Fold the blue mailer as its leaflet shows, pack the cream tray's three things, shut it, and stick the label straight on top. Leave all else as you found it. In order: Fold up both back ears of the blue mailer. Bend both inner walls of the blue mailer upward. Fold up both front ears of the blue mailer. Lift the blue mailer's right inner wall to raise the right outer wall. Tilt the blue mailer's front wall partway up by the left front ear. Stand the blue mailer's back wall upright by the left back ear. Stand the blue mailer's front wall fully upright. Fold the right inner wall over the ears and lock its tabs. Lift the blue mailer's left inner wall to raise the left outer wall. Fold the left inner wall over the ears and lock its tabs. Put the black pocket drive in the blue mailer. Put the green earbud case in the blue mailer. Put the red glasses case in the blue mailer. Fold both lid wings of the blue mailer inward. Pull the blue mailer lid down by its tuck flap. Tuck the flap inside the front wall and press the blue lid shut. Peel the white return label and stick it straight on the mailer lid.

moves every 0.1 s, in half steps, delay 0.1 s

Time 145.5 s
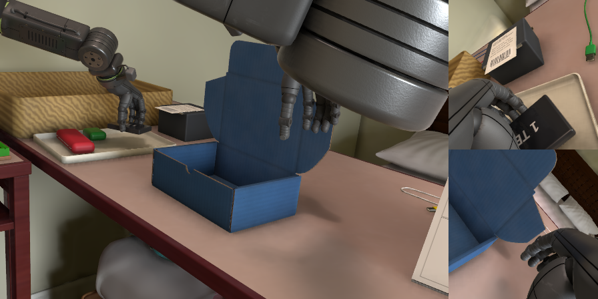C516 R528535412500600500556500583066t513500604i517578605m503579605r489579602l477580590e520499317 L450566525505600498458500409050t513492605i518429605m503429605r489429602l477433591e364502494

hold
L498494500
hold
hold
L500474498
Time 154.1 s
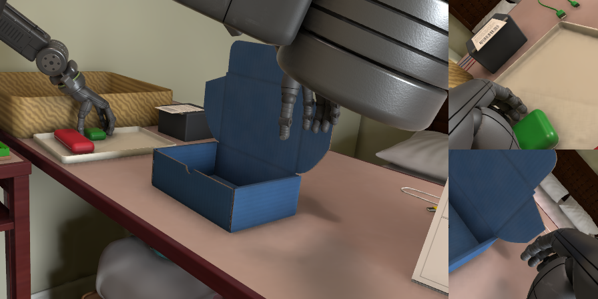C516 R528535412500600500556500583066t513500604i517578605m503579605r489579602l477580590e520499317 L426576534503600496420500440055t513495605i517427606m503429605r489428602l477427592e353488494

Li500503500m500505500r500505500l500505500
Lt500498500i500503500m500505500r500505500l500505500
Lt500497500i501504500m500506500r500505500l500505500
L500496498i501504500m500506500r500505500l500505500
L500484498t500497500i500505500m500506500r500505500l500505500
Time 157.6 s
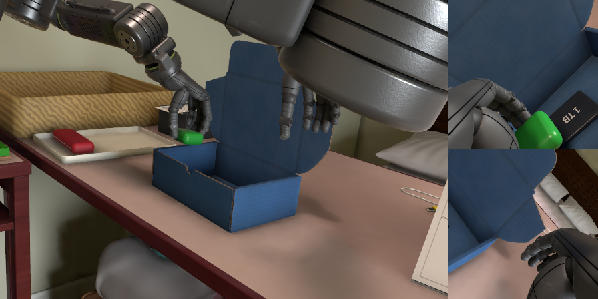C516 R528535412500600500556500583066t513500604i517578605m503579605r489579602l477580590e520499317 L493554459502600495416499445039t514492604i518440605m503440605r490441602l477445592e415501493

L608520375500494498500e672436413
L585544402e636456413
L554570437e586496428
L526586470e541530451
L508590489500500498500e514550466
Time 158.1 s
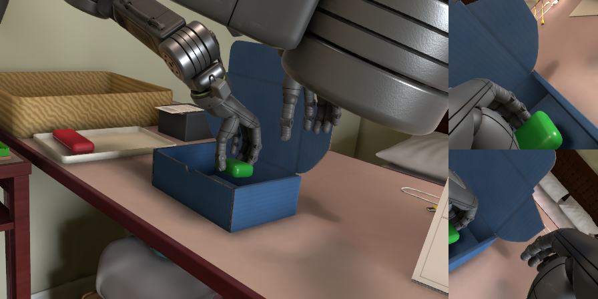C516 R528535412500600500556500583066t513500604i517578605m503579605r489579602l477580590e520499317 L511560439502600496418499442039t514492604i518440605m503440605r490441602l477445592e438494479

L498580498e498558477
L496566499
L496546501
hold
hold
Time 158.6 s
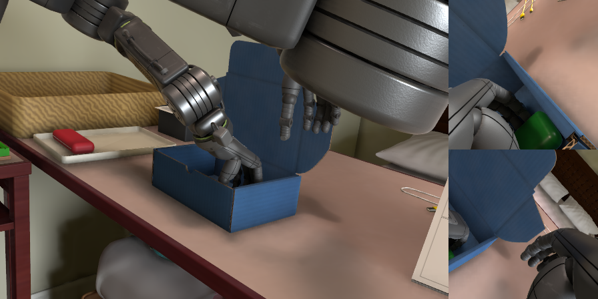C516 R528535412500600500556500583066t513500604i517578605m503579605r489579602l477580590e520499317 L512575438503600496418500442039t514492604i518440605m503440605r490441602l477445592e440503474

L496506501
R498500502
hold
Lt499484498i500508498m501503499r500502500
Lt500494500i500503500m500501500r500501500
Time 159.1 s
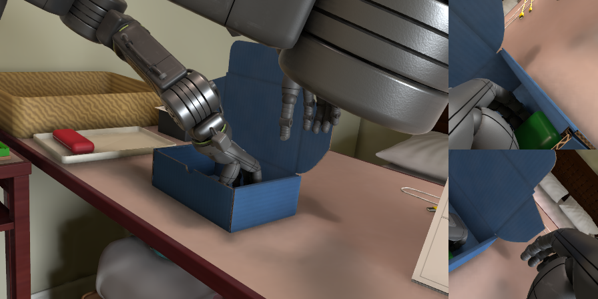C516 R528535412500600500556500583066t513500604i517578605m503579605r489579602l477580590e520500318 L512576438504600496418501443039t514493604i518441605m503441605r490442602l477445592e439504474

Lt500501500i500499500m500499500r500499500l500499500
Lt500501500i500498500m500498500r500498500l500498500
Lt500501500i500498500m500498500r500497500l500497500
Lt500502500i500497500m500497500r500497500l500497500
Lt500505500i500493500m500493500r500493500l500493500
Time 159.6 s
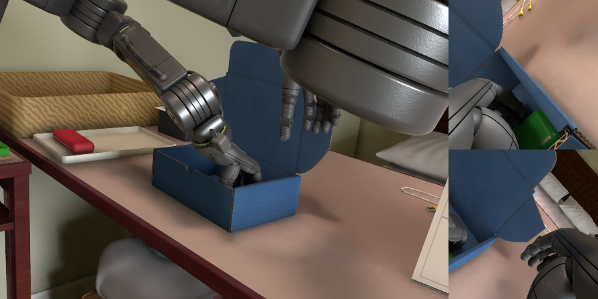C516 R528535412500600500556500583066t513500604i517578605m503579605r489579602l477580590e520500317 L512577438503600496418500443044t514495604i518439605m503439605r490439602l477442592e439504474

Li500489500m500489500r500489500l500489500
Lt499500500r500490500l501488500
Lt499497500
Lt499495500
Lr500499500
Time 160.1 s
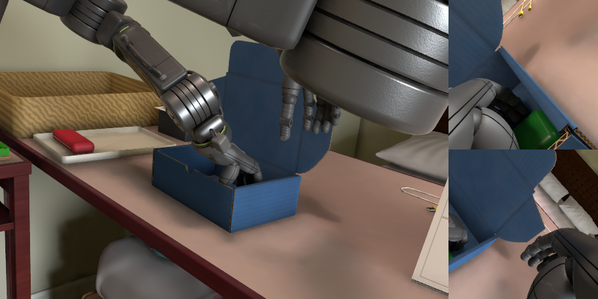C516 R528535412500600500556500583066t513500604i517578605m503579605r489579602l477580590e520499317 L512577438503600496418500443056t513496604i518427605m503428605r490428602l478428592e439504474

Ll500499500
hold
L498494500
L498474500l499499500
L498448502
L498414502l499499500e502452521
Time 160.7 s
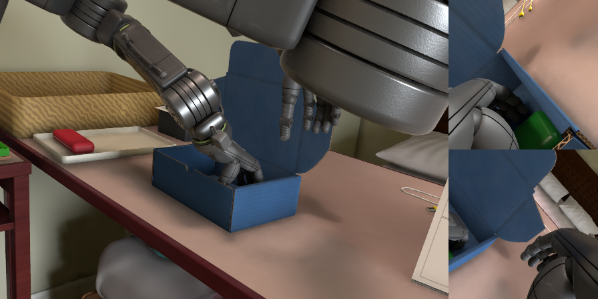C516 R528535412500600500556500583066t513500604i517578605m503579605r489579602l477580590e520499317 L512575438503600496418500442054t513494604i518427605m503428605r490427602l477426592e439504474

L493392507l500499500e499430530
L470390529500502500500e484412546
L443404557502504502500e456408565
L415434588502506502500e418428581
L397460607504508503500e389450586
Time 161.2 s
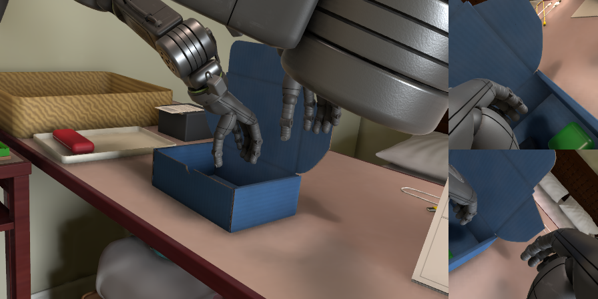C516 R528535412500600500556500583066t513500604i517578605m503579605r489579602l477580590e520499317 L507555443503600496418501443054t513494604i518427605m503428605r490427602l477425592e437490482

L385478619504508503500e367460584
L380486623503508505500e348472576
L380488623503508505500
L380488623503508505500
L378490622502508502500
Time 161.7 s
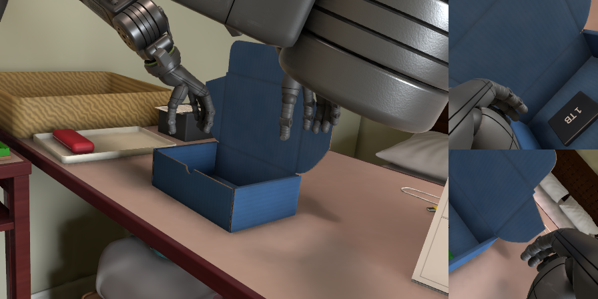C516 R528535412500600500556500583066t513500604i517578605m503579605r489579602l477580590e520499317 L483551470501600499414500449054t513494604i518427605m503428605r490427602l477425592e403481500

L377490620502506502500
L370496615e325480499
L362502609
L354510600498496500500
L347514592496494497500
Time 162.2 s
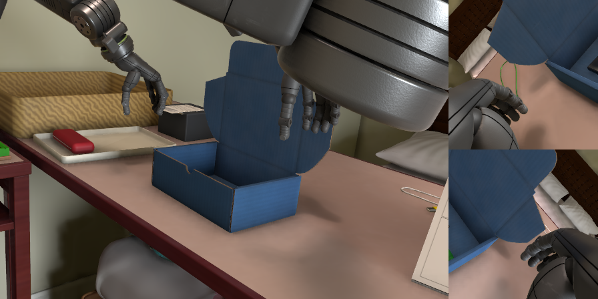C516 R528535412500600500556500583066t513500604i517578605m503579605r489579602l477580590e520499317 L456550493501600499413500451054t513494604i518427605m503428605r490427602l477425592e367478500

L342518589496492497500
L342522587496490497500
L353536583496490499500
L369550572496492499500
L410560551498494500500
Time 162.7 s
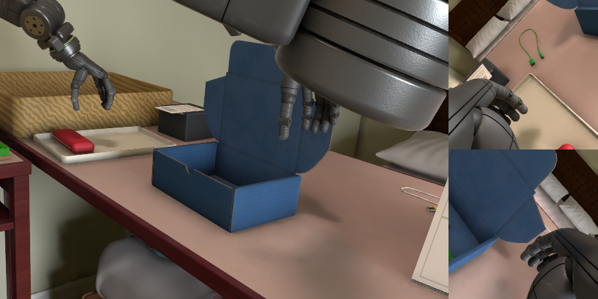C516 R528535412500600500556500583066t513500604i517578605m503579605r489579602l477580590e520499318 L426556511503600495416500446054t513494604i518427605m503428605r490427602l477425592e339480486

L450562528
L482546509
hold
hold
hold
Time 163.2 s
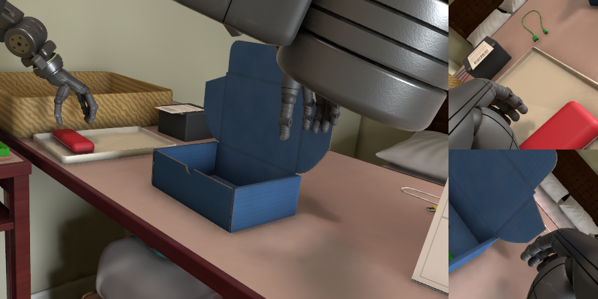C516 R528535413500600500556500583066t513500604i517578605m503579605r489579602l477580590e520499318 L420565514503600495417500445054t513494604i518427605m503428605r490427602l477425592e339480486

hold
hold
L498514498502494500500t500505500i500495500m500494500r500494500l500495498
L497530495502486500500t500507500i500493500m500492500r500492500l500494498
L495542495500486500500
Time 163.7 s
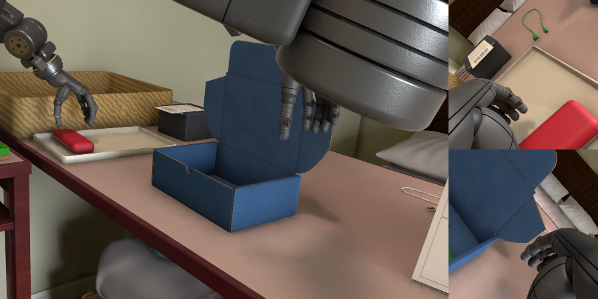C516 R528535412500600500556500583066t513500604i517578605m503579605r489579602l477580590e520499318 L420567514503600496418500442062t512498605i518423605m503423605r490422602l477421590e340480487

L497544495
L498544498l500499500
L499540496t500501500
L498528498
hold
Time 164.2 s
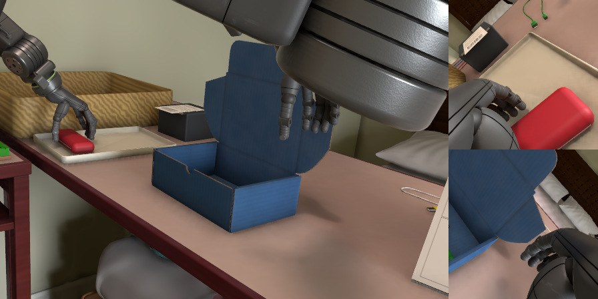C516 R528535412500600500556500583066t513500604i517578605m503579605r489579602l477580590e520499318 L420576514503600495421500439069t512502604i518421605m503420605r490419602l477420590e345482490

hold
hold
L500498498
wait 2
Lt500497500i500503500m500503500r500503500l500503501
Lt500495500i500505500m500506500r500505500l500505502
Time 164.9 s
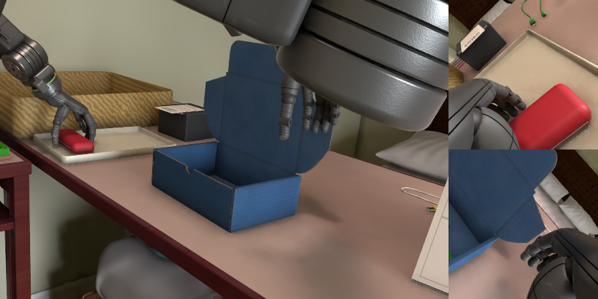C516 R528535412500600500556500583066t513500604i517578605m503579605r489579602l477580590e520499318 L420576514503600495421500439068t512501604i518421605m503420605r490420602l477421590e345482490

Lt500495500i500505500r500505500l500505502
Lt500495500i500505500m500505500r500505500l499505500
Lt500495500i500505500m500505500r500505500
Lt500495500i500505500m500505500r500505500l499503500
Lt500495500i500505500m500505500r500505500l500505500
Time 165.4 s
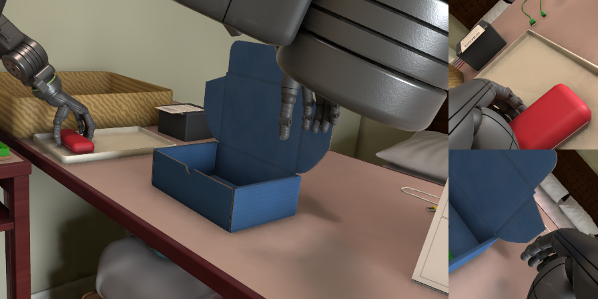C516 R528535412500600500556500583066t513500604i517578605m503579605r489579602l477580590e520499318 L420576514503600495421500439052t513493604i518429605m503429605r490428602l477429592e345482490

Lt500495500i500505500m500505500r500505500l500506500
Lt500497500i500501500m500500501r500506500l500503500
Lt500489500i500504500m500501500l500499500
Lt500482498i500507499m500502499r500502500l501500500
Lt500479497i500508499m500504499l500501500
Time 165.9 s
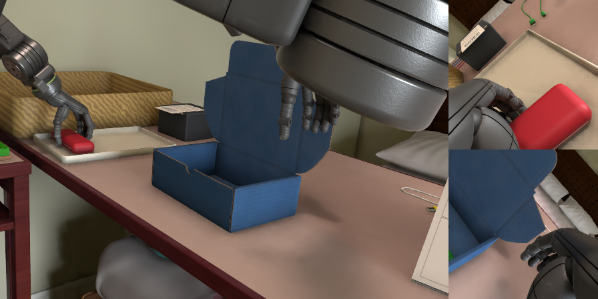C516 R528535412500600500556500583066t513500604i517578605m503579605r489579602l477580590e520499318 L420576514503600495421500439048t513492605i518431605m503431605r489432602l477432592e345482490

Li500510499m500505499l500501500
hold
Ll500501500
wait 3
L498496498
L498484498
L498466498
L500442498
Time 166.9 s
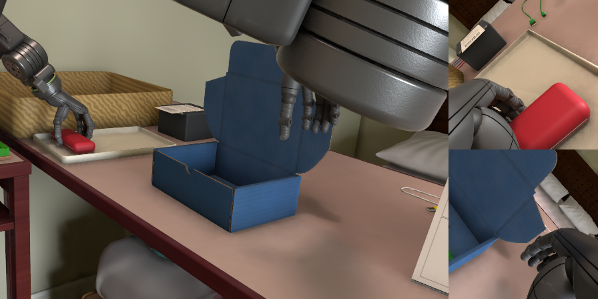C516 R528535412500600500556500583066t513500604i517578605m503579605r489579602l477580590e520499318 L419575514503600495421500439047t513491605i518431605m503431605r489432602l477432592e344481489

L500426498t498481497
L500428498
L498440498
L498462498
hold
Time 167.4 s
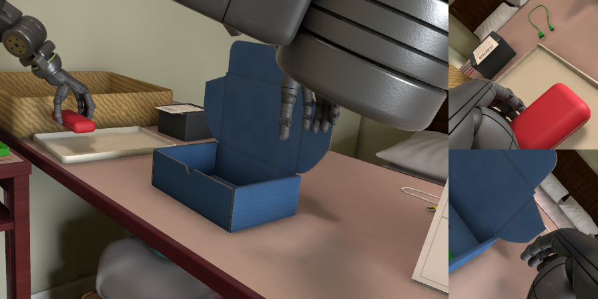C516 R528535412500600500556500583066t513500604i517578605m503579605r489579602l477580590e520499318 L420563514503600496421500439047t513491604i518431605m503431605r489432602l477432592e337480485

L500492498
L500496498
hold
hold
L500474498
L505452495
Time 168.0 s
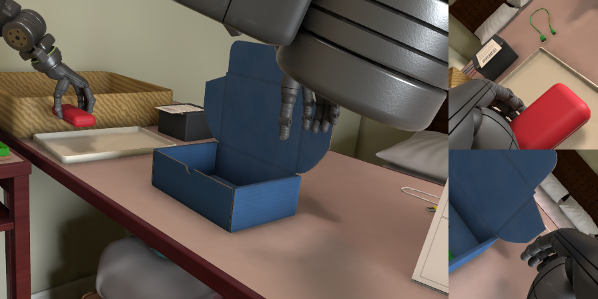C516 R528535412500600500556500583066t513500604i517578605m503579605r489579602l477580590e520499318 L420561514503600495421500439047t513491604i518431605m503431605r489432602l477432592e337479484

L537442476500502500500
L575446455500504500500
L615464435500506500500
L640482424500508500500
L651496416500508500500
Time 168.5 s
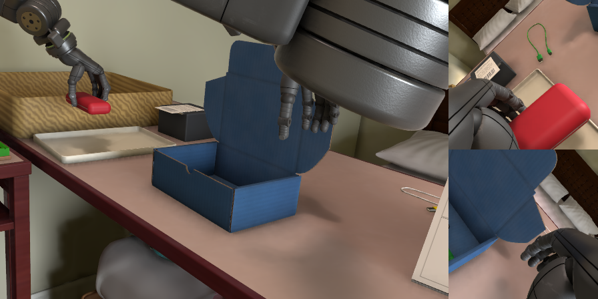C516 R528535412500600500556500583066t513500604i517578605m503579605r489579602l477580590e520499318 L432552507503600495419499441047t513491604i518431605m503431605r489432602l477432592e340479487

L652500412500508498500
L653500410500508498500
L651502405
L648502401e678524526
L645502396500498498500m501505500l501502500e681526508
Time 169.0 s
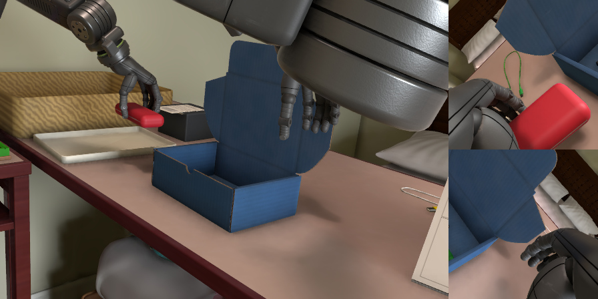C516 R528535412500600500556500583066t513500604i517578605m503579605r489579602l477580590e520499318 L466553488502600495417499445047t513491604i518431605m503431605r489432602l477432592e378483501

L642502391500494498500e683526490
L638502391500492498500e682524472
L634508390500492498500e675530454
L624520396500492498500e657534443
L593546421e620544442
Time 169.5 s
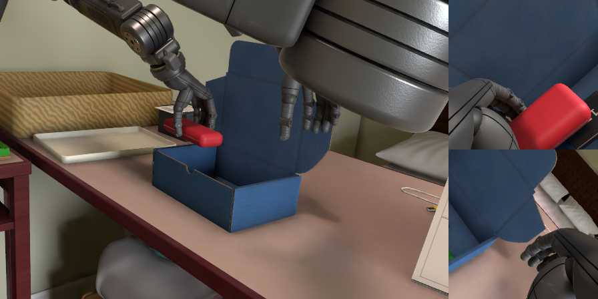C516 R528535412500600500556500583066t513500604i517578605m503579605r489579602l477580590e520499317 L492554468503600495419499441047t513491604i518432605m504431605r489432602l477432591e407487499

L558572449500496498500e578550451
L525584476
L508580491
L498568500
L496552501
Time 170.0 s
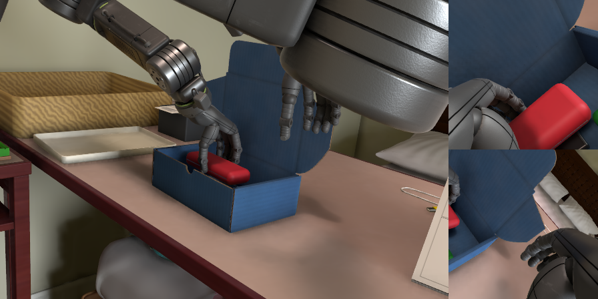C516 R528535412500600500556500583066t513500604i517578605m503579605r489579602l477580590e520499317 L502568460503600495420500439047t513491604i518432605m504431605r489432602l477432591e424497490

L496534501
hold
hold
hold
hold
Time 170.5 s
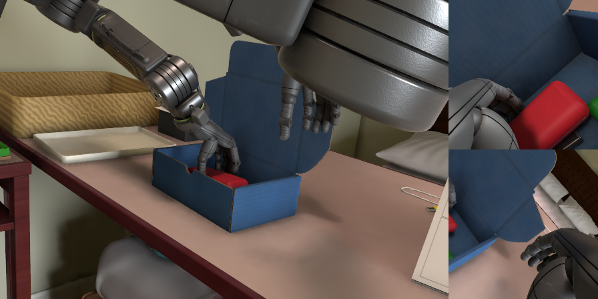C516 R528535412500600500556500583066t513500604i517578605m503579605r489579602l477580590e520499317 L502573460504600495420500439047t512491604i518432605m504431606r489432602l477432591e424501488

hold
R491484515500508500500t500506500i500494500m500494500r500494500l500495502e510494522 Lt500490500i500505500m500502500r500502500l500501500
R487468528500518500500t500511500i500488500m500489500r500489500l500490502e518486544 Lt501500500i500500501m500501500r500501500l499500500
R481456539500524500500t500512500i500487500m500488500r500488500l500489501e524480557 Lt500501500i500499500m500499500r500499500l500499500
R480456541500524500500t500511500i500488500m500488500r500488500l500488500e523476561 Lt500501500i500498500m500498500r500498500l500498500
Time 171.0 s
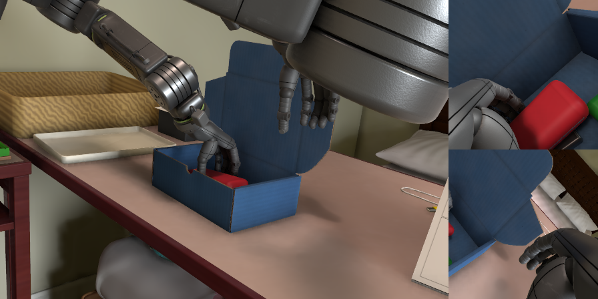C516 R527533415500600500561500579051t513507605i517570605m504571605r489571602l477572592e521498320 L502573460504600495420500439049t513493605i518431606m503431606r489431603l477432591e424501488

R484466530t500505500i500495500m500495500r500495500l500496500e518476548 Lt500501500m500497500r500497500l501497500
Rt500503500i500496500m500495500r500496500l500496500 L498496500t500502500i500497500m500497500r500496500l500497500
R495492505500504498500t500503500r500498500 L498478500t500505500i500494500m500494500r500493500l500492499
R498496500t500500499i501500500m500499500 L498454500e503472509
Rt500507499i500496500m500498500 L498426500e499452516
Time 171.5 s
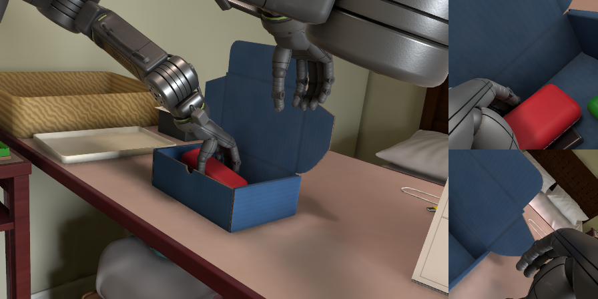C516 R525528419500600500568500573033t513515605i517561605m504561605r489562602l477563592e525495328 L502572460503600496420500440059t513497605i518425606m503425606r489425603l477425591e423501488

R498498500500500500500t500502500i501500500m500499500 L498406500t500501500l500500501
Rt500505500i500498500m500498500 L498406500l500500501
Rt500499501i500502500m500501500 L498422500l500499500
Ri500501500m500501500 L498450500l500499500
Rt500498500 L498474500
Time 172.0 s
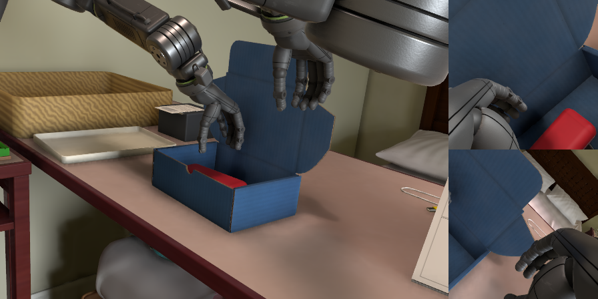C516 R525528419500600500568500573029t513519604i518560605m504561605r489562602l477563592e525494328 L502556460504600496420500440062t513499604i518424606m503423606r489423603l477422591e423492491

hold
hold
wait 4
L496498501
hold
hold
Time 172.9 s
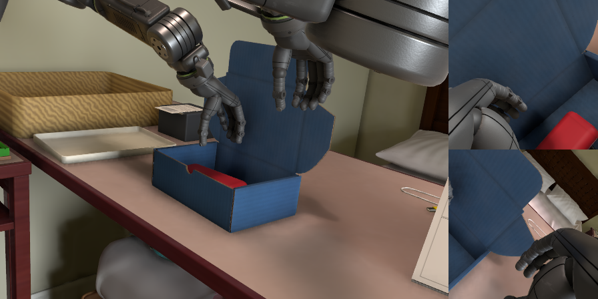C516 R525528419500600500568500573031t513518604i518561605m504561605r489562602l477563592e525494328 L502554460503600496420500439062t513499605i518424606m503423606r489423603l477423591e422490492

hold
hold
R501498506 L484486509502500500500t500494500i500505500m500505500r500504500l500505501
R508496514e503494515 L466470520502502502500t500489500i500510500m500511500r500510500l500511501
R514494523e508480522 L442450538502504502500t500488500i500511500m500512500r500511500l500512500
R521490530e511468526 L424434551504506503500t500489500i500511500m500511500r500511500
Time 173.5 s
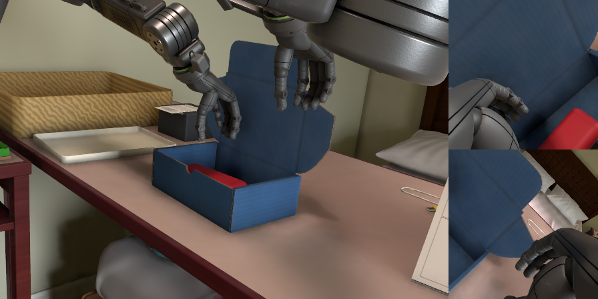C516 R526528421500600500568500573031t513518604i518561605m504561605r489562602l477563592e525494329 L499551462503600496420500440048t513491605i518430606m503431606r489429603l478431593e420489493

R530488538e512464537 L412424559504506503500t500493499i499503499m500502499
R537486545500500500500e511466539 L409418563504506503500t500501500i500502500m500502500r500502500l499501500
R540486548e510462545 L411414567504506503500t500498500i500502500m500502500r500502499
R542486550e508464544 L422416569504506503500t500491498i500507499m500504499
R542486550e507462550 L466422575504506503500t500499500i500502500m500502500r500501500
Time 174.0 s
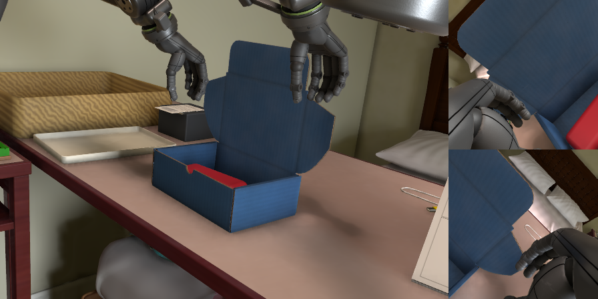C516 R533526429500600500568500574031t513518604i518561605m504561605r489562602l477563592e527488335 L482536475502600499418501443033t513484604i518438605m504438606r489438602l477437592e401479501

R542488550e504476545 L516434580t500494499i500503499m500502499
R537496543e502486547 L565450581502502502500t500503501i500498500m500499500
R532504538 L592464574i500498500
R519512528 L590488555i500498501
R511512518 L571506535
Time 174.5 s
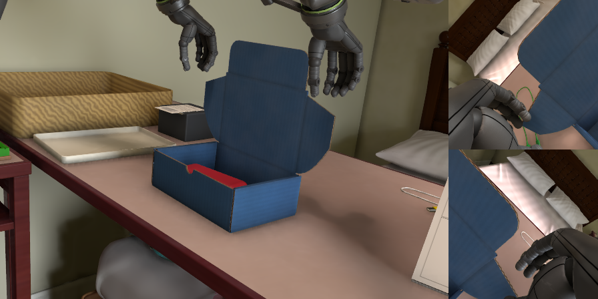C516 R541525439500600500568501573031t513518604i518561605m504561605r489562602l477563592e528483346 L491525491500600499416499445030t513482604i518439605m504439605r489438602l477437592e399473501

R503508509 L542512516
L519508506
hold
hold
hold
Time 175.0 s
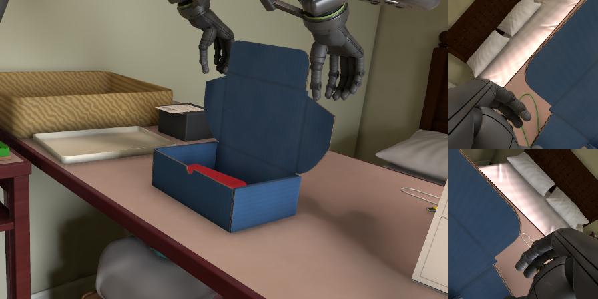C516 R542526441500600500568500573031t513518604i518561605m504561605r489562602l477563592e528484347 L497526494500600500416500445030t513482604i518439606m503439605r489438602l477437592e403474500

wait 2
R498512498t500505500i500495500m500495500r500495500l500495500 L498512498t500495500i500506500m500504500r500506500l500505500
R498526498 L498526498
R498540498i500495500m500495500r500495500l500495500 L498538500t500495500i500506500m500504500r500506500l500505500e506514499
R498544498t500504500i500495500m500495500r500495500l500495500 L498544500t500496500i500506500m500504500r500506500l500505500e506512499
R496546497i500495500m500495500r500495500l500495500e498516502 L496546499t500496500i500506500m500504500r500506500l500505500e506516499
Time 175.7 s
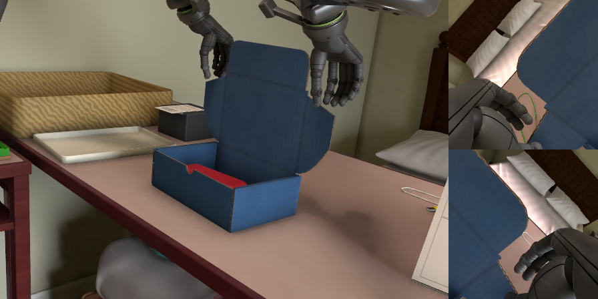C516 R542531441500600500568500573021t513522604i518556605m504556605r489556602l477558592e527486347 L497531494500600500416500445020t513477604i518445606m504443605r489444602l477442592e404476500

R496540497t500503500i500495500m500495500r500495500l500495500e497518504 L496540497500502500500t500496500i500506500m500504500r500506500l500505500
R496528497t500504500i500495500m500495500r500495500l500495500 L496528499t500496500i500506499m500504500r500506500l500505500
Rt500504500i500495500m500495500r500495500l500495500 L498514498t500496500i500506499m500504500r500506500l500505500
Rt500504500i500495500m500494500r500495500l500495500 Lt500496500i500506500m500504500r500506500l500505500
R498498500500504500500t500504500i500494500m500494500r500494500l500495500 L498500498500498500500t500496500m500504500r500505500l500505500
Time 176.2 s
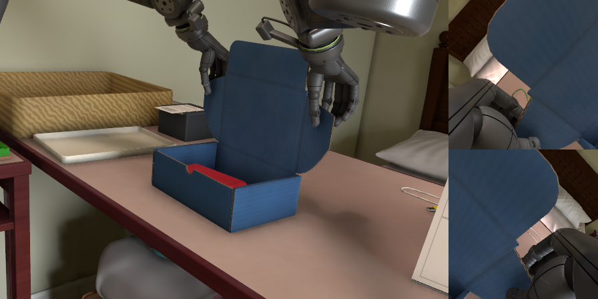C516 R541537440500600500568500573008t513528604i518548606m504548606r489548602l477550592e527488347 L497537494500600500416500446007t513471604i518454605m504449605r489454603l477450592e404478500

R496498497500514500500t500504500i500494500m500494500r500494500l500495500 L496498497500488500500t500495500i500499500m500504500l500505500
R494498497500526500500t500504500l500496500 L495498495500474500500t499500500i500498499m500504500
R491498494502544500500t500505498i499496498m500499498r500495500l500494500e498502524 L493498493500456500500i500498499m500505500
R489498494502558502500t502517493i499491496m500496497r500496500e499488530 L492498490498442498500i500498499m500505500
R485498491505566507500t504527486i498487493m500493495r501495498e500474535 L490498488493432495500t501490497i500507497m500500499r500502499l500505500e538490491
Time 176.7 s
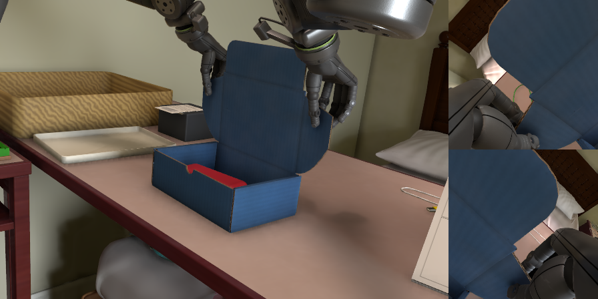C516 R541537440500600500576500565000t513530605i518543606m504543606r489542603l477543592e527489348 L496537493500600500423500436002t512470605i518456606m504455605r489457603l477456592e406478500

R481498491508570510500t504529485i499486493r502493497e501460541 L489498484489430494500t503478492i499512495m500502498r501504498e540476491
R477498492512572514500t504529485m501492496e499454538 L488498477483428491500t505469485i498516492m500504496r501506497e541464485
R470496495513572519500m502493497r501493496e498442542 L489498472481430493500t506467483i498516492m500505497e544456483
R468496498513568521500i499486493e496436546 L492498466477432492500e546456480
R465496504510564522500i500484492r501495497e491438547 L499498463477436492500t507470484i497519490r502507497e547458478
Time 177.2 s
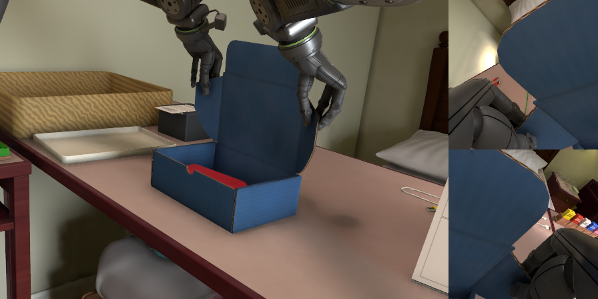C516 R537537439492599509598506518000t512533604i516543605m504542605r489539602l477540592e527479356 L494537490507599491465494406000t511467604i518458606m503457604r489457603l477460592e414472497

R466498510510556522500e489452547 L505498462477444494500i498521489m501505497e545466478
R467498516509548520500t503526486i499480490r501499500e488464545 L513498464479452494500r501504498e545468476
R470498521509540520500e486472542 L519498465481460494500i497524488m501504498r500501500e541472477
R469500523509532516500t500525487i499480491e487476538 L519500465483468493500t504472485i498523489r500499501e536476478
R468506510511520508500m499496498e492474523 L506506465490480490500m500503500r500501500e524472482
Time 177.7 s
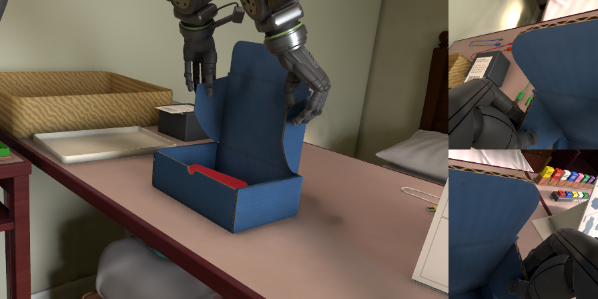C516 R531537441485597519597519482000t518534603i517547606m505540604r490536601l477540592e525471364 L496537483516597482501481402000t516466604i518454607m504458603r490462601l477460592e422465493

R462514495513508498500e494472509 L490514464498492487500t500473485m500501500e512470488
R458522484514502492500t495522489e496472499 L478520465505498485500e506470491
R459526478514498490500e496472497 L472526466507502485500t497475487e501482496
R461530479514496492500t493520489i499475489e496474501 L471530468507504485500
R463534477514496492500e495478503 L471534468506504487500t496476487i498527488r500501500
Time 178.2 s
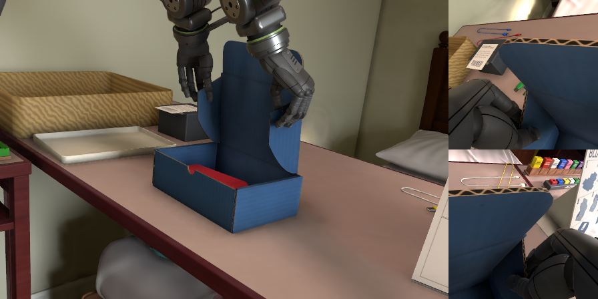C516 R525539439491596528596516476000t519537602i516550607m503539604r490536601l477540592e524464365 L493539478526595485506483402000t518464603i517451607m504459603r490463601l477460592e423460491

R465536477512496492500t492519490m500498499e497492504 L473536471506504489500
R467540478512496492500e499504504 L472540473506504489500t495476488
R471540481512496492500t490520490m501500500e501520504 L476540477506504489500t494477489m500503499r500501500
R475538483511496494500 L479538480506504489500
R481530491 L486530485t494475487m500503498
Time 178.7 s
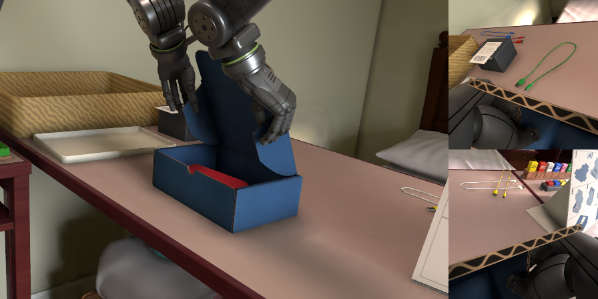C516 R520545435498594534597510478000t519536603i518550607m503538603r490536601l477540592e523463366 L487545474533594492505490401000t518465604i518451607m504460603r490464601l477460592e423462492

Rt490521488
hold
Rt489521488m499500500 Lt493474487m500501500r501501500
L501506496496504499500
hold
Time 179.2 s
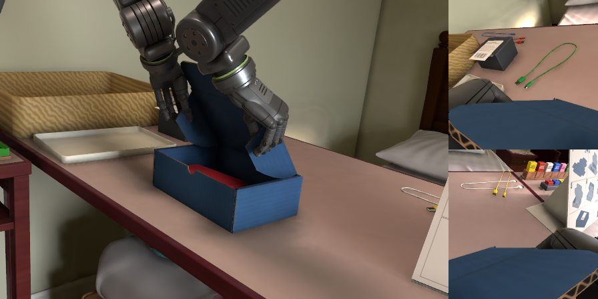C516 R518548433500593537597509478000t518536603i518550607m504539604r490536601l477540592e524466366 L485548472536593494505492400000t517466604i518452607m504461602r490465601l477460592e424464492

Rt488520489m500496497
L503504496t492474487m500501499
Rt496510496i499487496m500499499 Lt490478489i497524489m500500499
Rt500501500i500501500m500502501 Lt489481491i497523490m500499500r499499500
Rt500499500m500503502r500501500l500501500 Lt490483492i498522491
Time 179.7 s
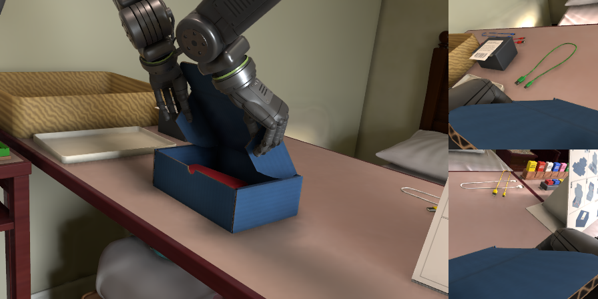C516 R518548433500593537597509478000t518535603i518550607m503537602r490536601l477540592e524466366 L485548472537593494505492400000t517466604i518452607m504460602r491465601l477460592e424464492

Rt499499500i500502500m500503502r500502500l500502500 Lt491485493i498521492m500499501
R500502500500498500500t499498500m500504501r500503500l500503500 Lt491485494m500499501
R500502500t499497500i500502499m500504500r500504500l500504500 Lt492486494i499520492
Rt496489501i500509499m500512501r500510501l499511500 Lt493486494
Rt495483501i500510497m500515501r500519502l500519500 Lt493486495i499519493m500499500r500499501
